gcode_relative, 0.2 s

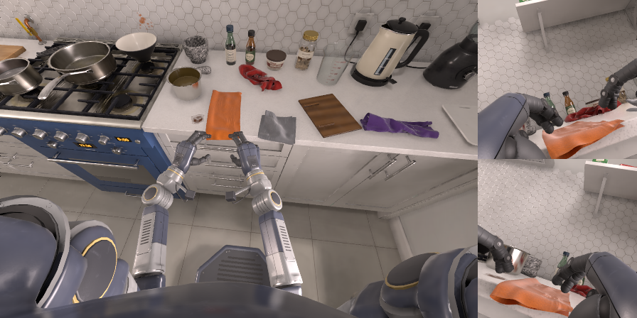R 487 67 441, 68 52 -51, 58 3 81, 62, tips 15 9 125, 23 87 126, 6 85 125, -10 40 65, -22 39 59. L 482 163 437, 72 -47 -50, -58 -3 -81, 62, tips 15 -9 125, 24 -87 126, 6 -86 125, -10 -40 65, -21 -39 59. Base. Head 6 57. Camera 100 8 970, 54 5 -84, 10 -100 0

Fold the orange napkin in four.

T1 G91 G1 X16.3 Y-0.5 Z-2.4 A0.3 B-4.3 C0.0 S64.5
T1 M100 (thumb) 0.0 -8.3 0.1
T1 M100 (index) 0.0 3.1 -0.7
T1 M100 (middle) 0.0 4.3 0.0
T1 M100 (ring) 0.0 0.0 2.2
T1 M100 (little) -0.1 0.0 2.2
T2 G91 G1 X17.6 Y-0.1 Z-5.7 A0.4 B-4.4 C0.1 S65.0
T2 M100 (thumb) 0.0 9.1 0.0
T2 M100 (index) 0.0 -4.2 -1.0
T2 M100 (middle) -0.3 -5.0 0.0
T2 M100 (ring) 0.0 0.0 2.3
T2 M100 (little) 0.4 0.0 1.4
